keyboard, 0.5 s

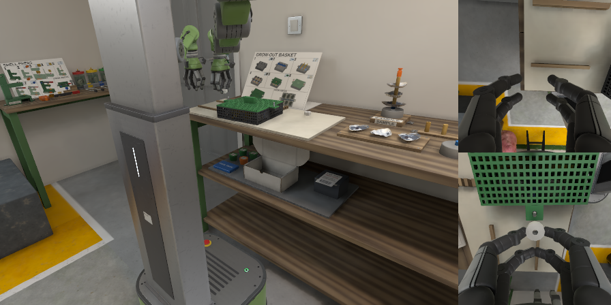R -52 260 1386, 0 100 0, -64 0 -77, 21, tips 19 -17 145, 18 20 146, -18 5 141, -18 -5 141. L -194 255 1479, 0 100 -1, 73 0 -68, 41, tips 18 28 147, 18 -28 147, -18 -29 147, -18 29 147. Base. Camera 1180, -2 40 92, 100 6 0

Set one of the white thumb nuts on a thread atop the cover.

R> d1 s1 x15 L> d1 r1 x1
